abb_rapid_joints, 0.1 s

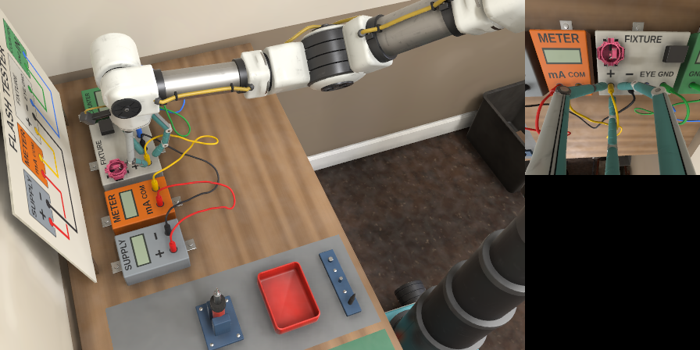R joints 32 28 -14 65 28 -96 117, 577 -481 71, -4 -5 -100, -46 -88 6, 23, tips 0 -18 200, 15 9 199, -16 9 200. Torso joints 526. Base. Camera 577 194 981, -21 -51 -84, -95 31 5
MoveAbsJ [32.4,28.3,-13.9,65.4,28.1,-96.5,117.1], vmax, fine, tool0;
g_MoveTo 23.1;
Set_thumb [0.0,-18.5,200.1];
Set_index [15.1,9.1,199.5];
Set_middle [-15.5,8.8,199.7];
Set_torso [525.5];
Set_base [0.0,0.0,0.0];

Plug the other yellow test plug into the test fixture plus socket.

MoveAbsJ [30.6,29.3,-10.4,70.3,30.1,-98.1,116.6], vmax, fine, tool0;
g_MoveTo 22.9;
Set_thumb [0.0,-18.0,199.0];
Set_index [15.4,8.9,199.5];
Set_middle [-15.6,8.7,199.7];
Set_base [0.1,0.1,0.0];
